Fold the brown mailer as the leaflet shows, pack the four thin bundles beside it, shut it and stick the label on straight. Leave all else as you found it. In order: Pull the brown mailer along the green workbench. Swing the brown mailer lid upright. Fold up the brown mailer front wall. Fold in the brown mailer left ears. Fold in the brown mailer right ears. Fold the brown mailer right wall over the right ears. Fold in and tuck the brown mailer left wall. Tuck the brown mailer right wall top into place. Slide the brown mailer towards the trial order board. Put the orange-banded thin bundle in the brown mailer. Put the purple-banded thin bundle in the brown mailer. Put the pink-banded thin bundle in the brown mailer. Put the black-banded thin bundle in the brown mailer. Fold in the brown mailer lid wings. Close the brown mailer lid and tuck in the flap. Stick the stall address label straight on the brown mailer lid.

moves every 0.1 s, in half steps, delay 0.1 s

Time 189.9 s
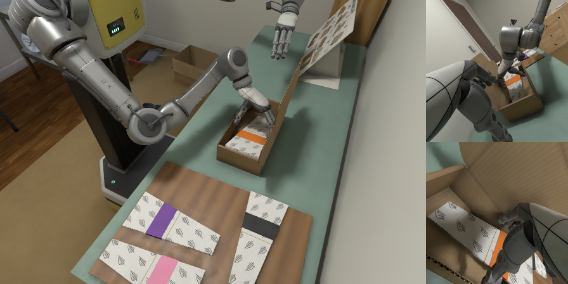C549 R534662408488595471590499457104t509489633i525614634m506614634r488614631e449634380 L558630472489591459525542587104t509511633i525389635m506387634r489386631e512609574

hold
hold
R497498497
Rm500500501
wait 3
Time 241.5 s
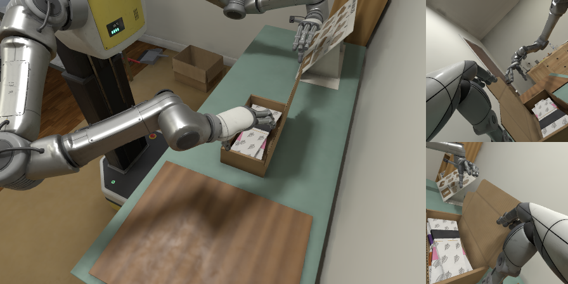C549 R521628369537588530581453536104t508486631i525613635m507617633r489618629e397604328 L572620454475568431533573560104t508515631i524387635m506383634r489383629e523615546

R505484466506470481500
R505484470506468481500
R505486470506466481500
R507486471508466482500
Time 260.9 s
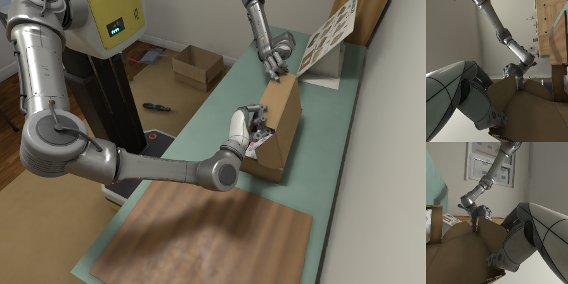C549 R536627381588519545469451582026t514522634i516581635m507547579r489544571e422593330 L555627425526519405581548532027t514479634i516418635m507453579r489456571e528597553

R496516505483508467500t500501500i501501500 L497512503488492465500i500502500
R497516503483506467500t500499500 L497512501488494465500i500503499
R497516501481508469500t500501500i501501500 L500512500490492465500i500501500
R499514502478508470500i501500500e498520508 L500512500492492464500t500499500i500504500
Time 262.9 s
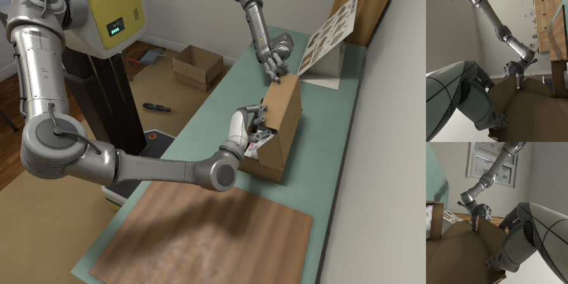C549 R537627381588519544471449581031t513519634i517584636m507547580r489544571e422594330 L556627425528519406579551534030t513481634i516418635m507453580r489456572e528598554

R505486497518498531500t500499500 L507484498511504533500i500499500e516468484
R507484498518496531500t500499500i499500500 L507484498510502535500t500502500e513472485
R507484498518498531500 L507486498510502535500t500501500i500499500e511476485
R505488497512498523500 L505488497509502524500e509484486
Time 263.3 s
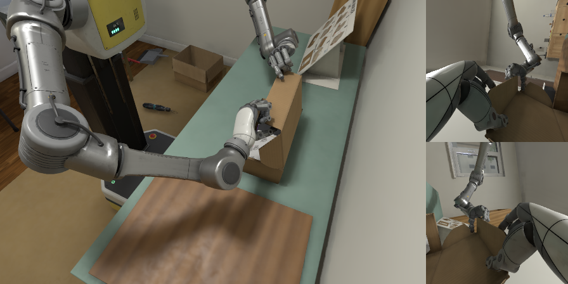C549 R538625380580533549484433572032t513518634i517585636m507547580r489544571e425587329 L558624424518533408564568537032t513482634i517416635m507453580r489456572e530591552

Ri500499500 Le505494491
hold
L497498501500500500500
hold
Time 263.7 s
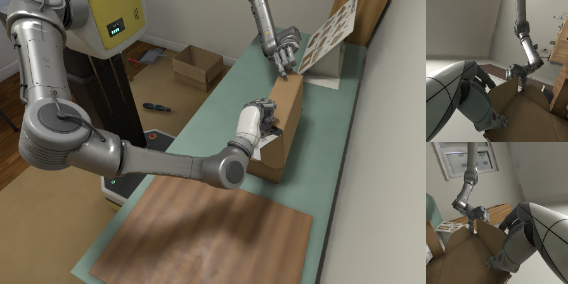C549 R539624380576539552490428568032t513517634i516585636m507547580r489544571e427585329 L558623424514539409557572539033t513483634i517415635m507453580r489456572e531588551

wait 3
R500500500 L497500501
hold
L498500499
hold
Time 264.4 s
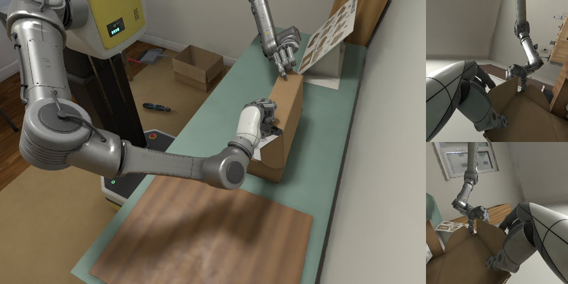C549 R539624380576539552490428568032t513517634i516584636m507547580r489544571e427585329 L559623424514539409556573539033t513483634i517415635m507453580r489456572e531588551

hold
R497492491500506515500t500502500i500498500 L503490509510494509500t500498500i499502500
R496484480499512531500t500505499i500494499r500500499 L511484518521488519500t500494500i500505500m500500499r500500499
R493480477498514533500t501518497i502482497m500500497r500500497 L512480521527488521500t501481497i501518497m500500497r500500497
R492482479497512530500t502521496i503479496m500500496 L512482521526488519500t500499500i500502500m500501500r500501500
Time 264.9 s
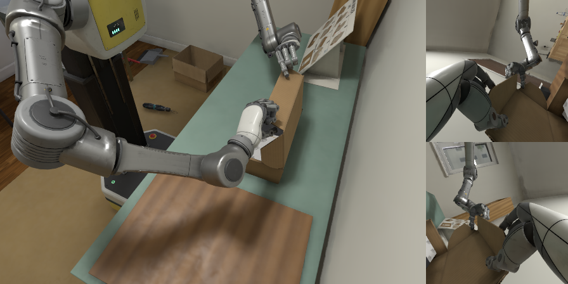C549 R539623377573547549502427569029t513519634i516583635m507547580r489544571e425581328 L560623426514547413549573547030t513481634i516417635m507453580r489456572e531585554

R496486480494508525500t499496501i500504501m500500501r500500501 L511486518523490514500i499496500m500500501r500500501
R497492482491506520500t498489502m500500502 L510490514520494509500t498508501i499493501
R496494486489502515500t497484502i498519502 L509492511518498504500t499506500i500494500
R495494488486500510500t500497500i499507500m500500501 L507494513517500499500t499502500i500498500
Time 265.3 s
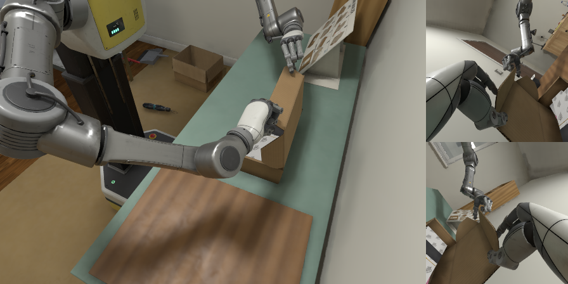C549 R538621373566563541520432571021t514525634i517578635m507547579r489544571e422571326 L563620430514563424538568563026t514479634i516420635m507453580r489456571e531574557

R495494490487498508500t500497500 L505496512516500497500t499505500i500495500
R495496490487498507500t500498500i500498500 L503496511516500497500t500501500i500499500
R495496488487498507500t499494500i500501500 L503496511515502499500t499504500i500496500
R495498488487498508500t499497500i500499500 L505496510513502498500t500501500i500499500
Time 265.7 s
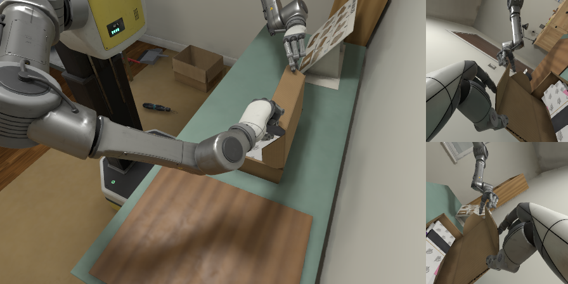C549 R537620370561571535524441577031t513519634i516586635m507547580r489544571e423564326 L565620433515572432538559571033t513483634i516415635m507453580r489456572e532566556

R495500488489498509500t499495500i501503500 L505498510513502500500t499504500i500496500
R497502489496496507500t500498500i501501500 L505502510510504503500t500501500i500499500
R501506490506492508500t499495500i501504500 L506508506501506511500t499504500i500496500
R502514492516490509500t500497500i501501500 L508514502494510519500t500501500i500499500
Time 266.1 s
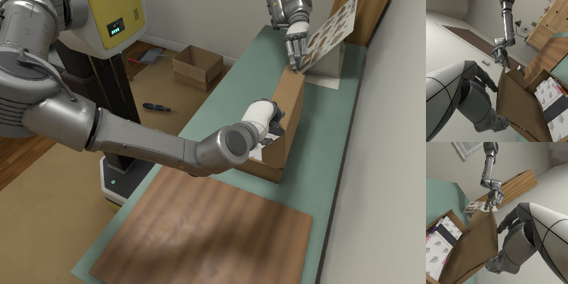C549 R537621367556577532526448581038t513514634i516590635m507547580r489544571e425560327 L566621435514577438540553575037t513486634i516412635m507453580r489456572e533559554

R506518495523490507500t499495500i500504500 L510518501489510522500t499504500i500496500
R508520496525490508500 L507518498487510521500t500502500
R502516501521494507500t499495500i500505500 L501514498490506518500t499505500i500495500
R498510506513500504500t499494500i500506500 L496510499494500513500t499507500i501492500
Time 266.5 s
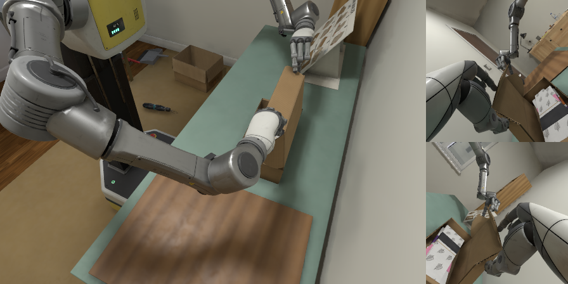C549 R538624366548574547523437574045t512510634i516595635m507547580r489544571e432566330 L568624435497574432536564568042t512489634i516409635m507453580r489456572e535564548

R496504505506502502500 L494504500496498507500i501492501
Ri501503500 Li500497500e506500489
R497498503500500500500
Ri501499500 Li500502500
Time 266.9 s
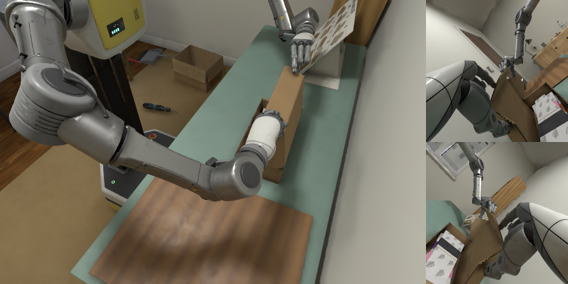C549 R538626366547572552525433570054t511504634i516601635m507547580r489544571e433568331 L567625435493571430532568566053t511495634i517400636m507453580r489456572e535566546

Li500501500
Ri500497500
R497498501i500497500 L497498501e501518498
Ri500496500 Le497544510
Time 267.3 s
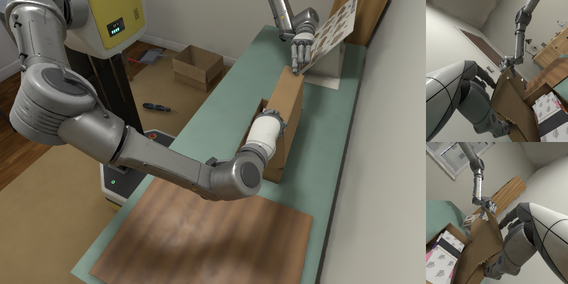C549 R538626366547572552525433570054t511504634i516601635m507547580r489544571e433569331 L567625434493571430532568566052t511496634i516402635m507453580r489456572e535566546

Le493558515
L497498501e492562512
Ri500496501 Le491562508
Le491564503
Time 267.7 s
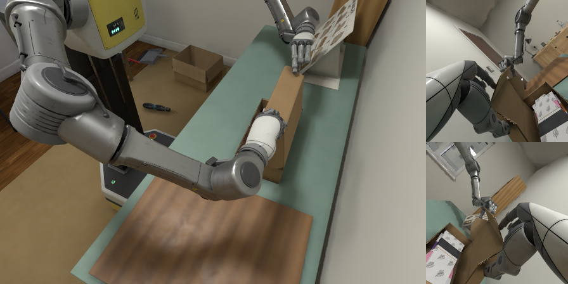C549 R538626366547572552525433570053t511504634i516600635m507547580r489544571e434568331 L567625434493571430532568566052t511496634i516402635m507453580r489456572e534576550

Ri500496501 Le489560501
Le489562494
Le488562492
Ri500496500 Le491552489
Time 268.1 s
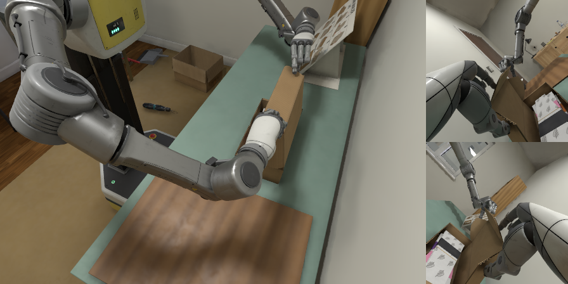C549 R538626366547572552525433570053t511504634i516599635m507547580r489544571e434568331 L567625434493571430532568566052t511496634i516402635m507453580r489456572e531589552

hold
Ri500496500
hold
L498498499
Ri501496501
hold
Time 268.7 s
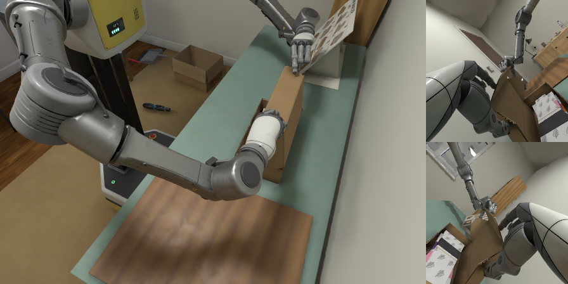C549 R538626366547572552525433570053t511504634i516598635m507547580r489544571e434569331 L567626434493571430532568566052t511496634i516402635m507453580r489456572e529595552

Re496534499
Re489556496
Re490560499
Re489560503
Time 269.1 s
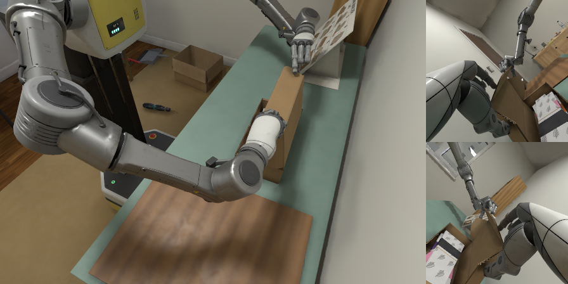C549 R538626366546572552525433570052t511504634i516597636m507547580r489544571e431574330 L567626434493571430532568566052t511496634i516402635m507453580r489456572e529595552

Ri500497500e496560505
Re495558509
Re498558512
Ri500498500e500556515 L497498501
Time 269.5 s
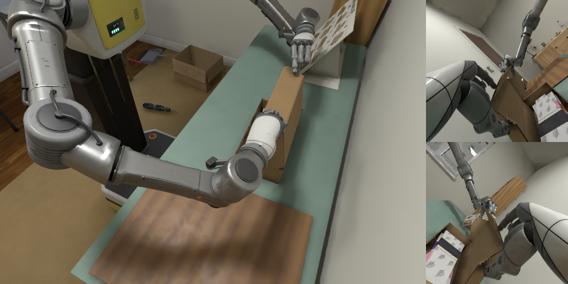C549 R538626366546572552525433570052t511504634i516597636m507547580r489544571e428586330 L567626434493571430532568566052t511496634i516402635m507453580r489456572e529595552

Re506546514
hold
hold
hold
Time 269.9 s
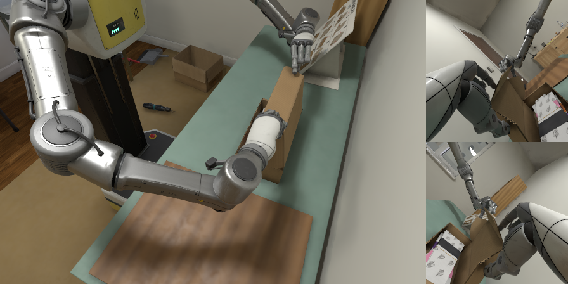C549 R538626366547572552525433570052t511504634i516598635m507547580r489544571e427594332 L567626434493571430532568566052t511496634i516402635m507453580r489456572e529595552

R496500505513506504500t500501500i500499500 L494498500494494511500t500499500i500502500
R495500509525514508500t500503500i500495500 L489500496489488522500t500497500i500505500
R492500512529516507500t500507500i501492500m500500498r500500499 L487502496486486525500t501482500i501519500m500500498r500500498
R492502512530514505500t500508500m500500497r500500498 L487502496482486524500t502473498i502527498m500500496r500500497
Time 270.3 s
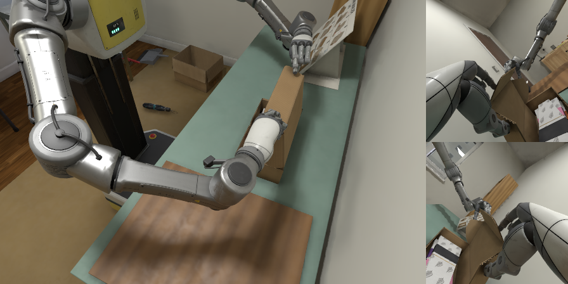C549 R537626367547567557532426560050t511505634i516595635m507547580r489544571e425597332 L566626434489567426521574564049t511494634i516406635m507453580r489456572e528598553

R494502513531514501500t500508500i500493500 L487502496481486521500t502466495i503532495r500500497
R498502514532514500500t500509500i500493500m500500498r500500498 L489504494479486521500t500479496i502521496r500500498
R498504514530514497500t500510500i500492500r500500498 L489506494478486518500t498495498i500507498
R496506513528512492500t501511499i501491499m500500498r500500497 L490510497477488514500t497509502i499494501m500500502r500500502
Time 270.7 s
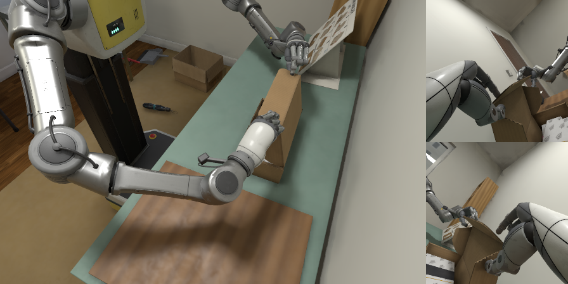C549 R537626370553553566538416538038t512513634i517586635m507547577r489544569e419606333 L564625432487553416501585553004t517463631i518432633m507453576r489456568e522609555

R484512516513508485500t500501500i500503500m500500503r500500503 L480516504482492498500t497518503i498485502m500501504r500500503
R472518516495504477500t500498500m500500504 L469522511487496481500t497518502i499482502
R465522516488502473500t499495500 L464524514489498474500t498513501i499484501m500500502
R465524516488502473500t499496500r500500501 L464526514490498472500i500489500
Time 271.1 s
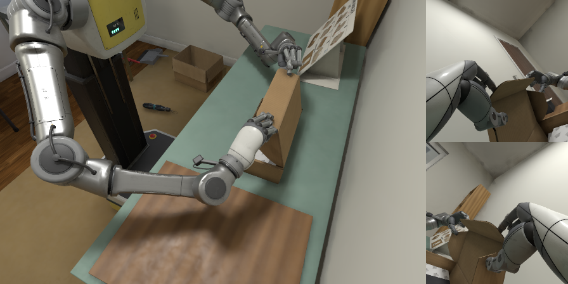C549 R533629373562543565529410532035t513515634i516587635m507547580r489544571e413616337 L559629433494543410503590542031t513482634i516415635m507454580r489456571e515621556

R468528515489502476500 L469528513490498472500i500498500
R470532514489500476500t500501500i500498500 L471530512489498474500i500503500
R472534514488500473500t501509499i501491500m500500499r500500499 L471530512489498476500i500506500
R472536514488502473500t501510499m500500497r500500497 L473532512489498476500
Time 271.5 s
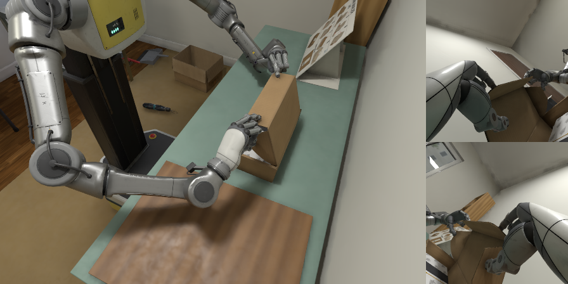C549 R527635375571535561511409540040t513514634i515593635m507547580r489544571e408624340 L553635436504536407522591536039t513486634i516409635m507453580r489456571e508629558

R472538514489502474500t500507500 L474534511489500474500i500504500
R477536514491500476500t500503500m500500497 L476532509489500476500i500501500
R487524507494500486500t499501500r500500499 L488520505492500485500
Rt499501500 Li500499500
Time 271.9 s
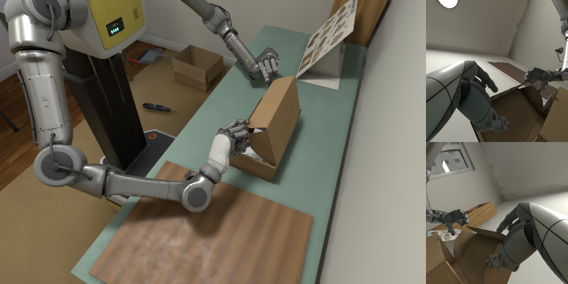C549 R522641378578526557495411546030t514522634i516590635m507547577r489544568e404631345 L548642438511526404538588528036t513486634i516414635m507453580r489456571e501636557

Rt500502500i501491500m500500499r500500499 L498498499
Rt499493500i500502500m500500504r500500503 L497498501
Rt499492500
hold
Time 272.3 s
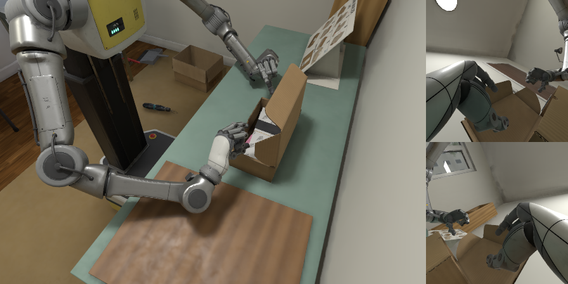C549 R522642378578526557495412547030t514520634i517584635m507547578r489544569e404632345 L548642438511526404539588528036t513486634i516413635m507453580r489456571e501637556

hold
hold
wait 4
R499498504 L499498504
hold
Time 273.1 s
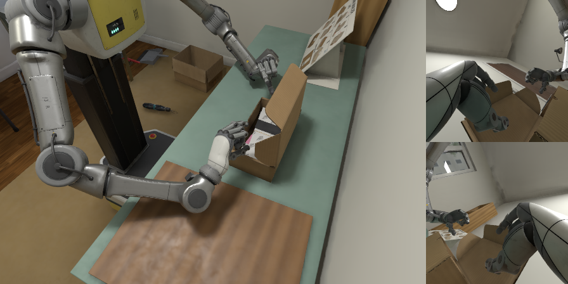C549 R522642378578526557495412547036t513514634i516587635m507547580r489544571e404632345 L548642438511526404538588528036t513486634i516413635m507453580r489456571e501637557

R499498504 L499500504
hold
hold
hold
R486472479497500516500 L508476521510502507500
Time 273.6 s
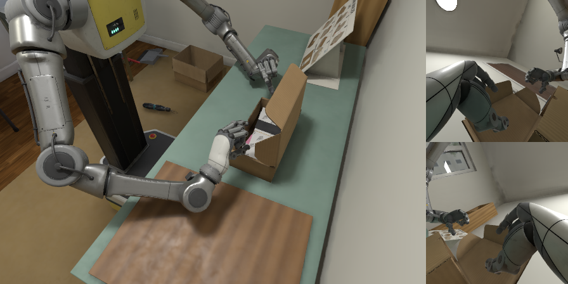C549 R522642378578526557495412547036t513514634i517587635m507547580r489544571e404632345 L548642438511526404538588528036t513486634i516413635m507453580r489456571e501637557

R474448456495500530500t500498500i500502500 L518456541522504515500i500499500
R475438454495500536500 L519448546526504519500
R486440464497500537500 L520450536526504519500t499502500i500497500
R500442473497500537500t500496500i500504500 L525450520526506519500t499504500i500496500
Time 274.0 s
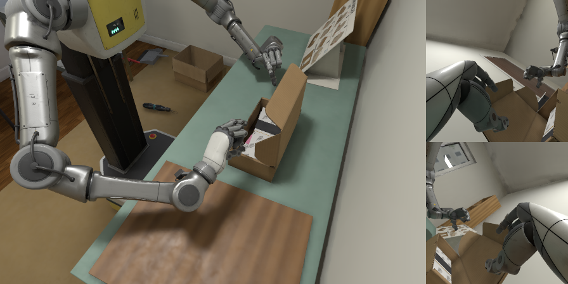C549 R519636372573538556508413549038t513514634i516588635m507547580r489544571e398621336 L551637444507537407532587537037t513486634i516413635m507453580r489456571e506626566

R509442478495500536500t500498500i500502500 L529452509526506519500t499503500i500498500
R516442484495500536500t499495500i500505500 L527454500526506519500t499505500i500496500
R517442486495500536500t500498500i500502500 L526452498526504519500t499502500i500498500
R517442486494500538500t499496500i500505500 L527450496526504519500t499505500i500495500
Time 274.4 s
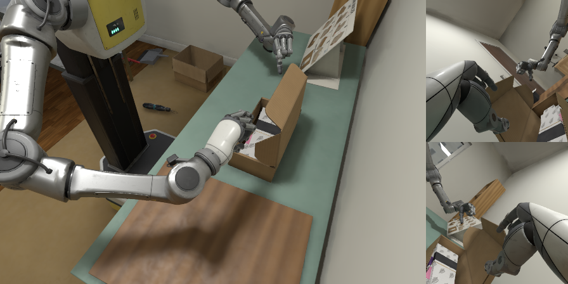C549 R520623366557561555535422551043t512510634i516592635m507547580r489544571e400601327 L557626447495556418521581554042t512489634i516409635m507453580r489456571e516608569

R514444488495500534500t499494500i500506500 L528452496526504519500t499502500i500498500
R509464492498500520500t499492500i500508500 L529452495526504517500t499505500i500495500
L525454493524504516500t499507499i500493500
L514470496514502509500
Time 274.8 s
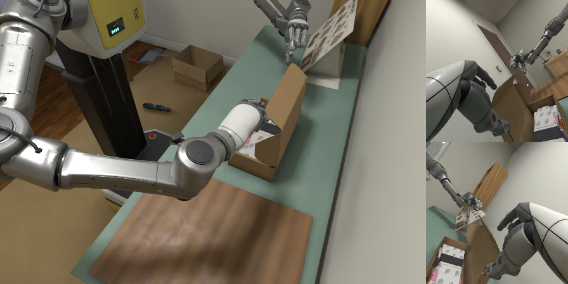C549 R523613363541574553552433553053t511504634i516599636m507547580r489544571e406584323 L563617447483570430511571569049t511494634i516404635m507453580r489456571e525590565

L502488501t499504500
Rt500499500 L499498504500500500500t500501500
hold
hold
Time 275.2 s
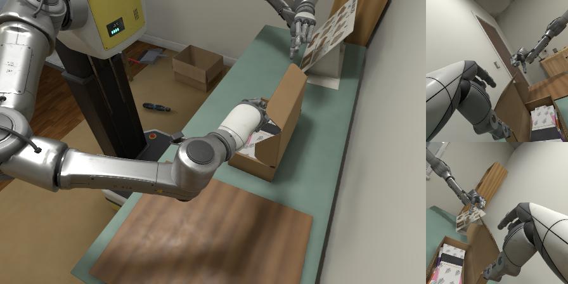C549 R523613363541574553552433553058t510501634i516602635m507547580r489544571e406584323 L565613446480573435509567573058t510500634i516398635m507453580r489456571e527585563

hold
B503500500
B512500500
B522500500
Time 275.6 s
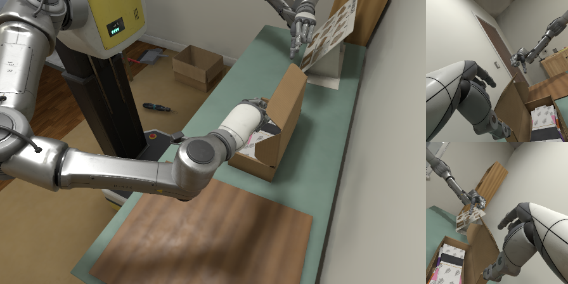C549 R523613363541574553552433553058t510500634i516602635m507547580r489544571e406584323 L566613446480573435509567573058t510499634i516398635m507453580r489456571e528585563

B527500500
B523500500
B513500500
hold
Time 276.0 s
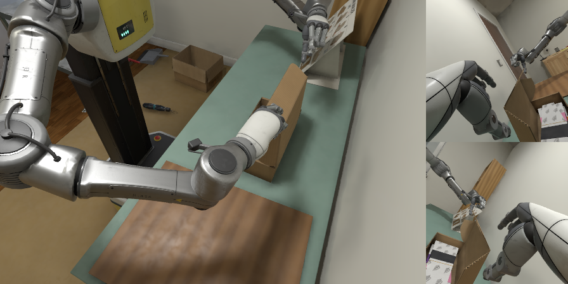C549 R534614358540574553552433553058t510500634i516602635m507547580r489544571e416584319 L576614441479573435509567573058t510499634i516398635m507453580r489456571e537585558

hold
L492494504
hold
hold
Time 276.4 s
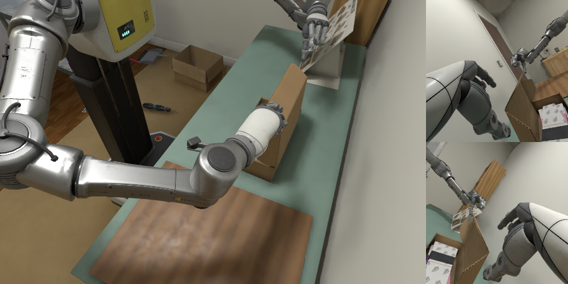C549 R532612359541574553552433554058t510500634i516602635m507547580r489544571e416584318 L574612442480573435510568573058t510499634i516398635m507453580r489456571e537585559

hold
hold
hold
hold
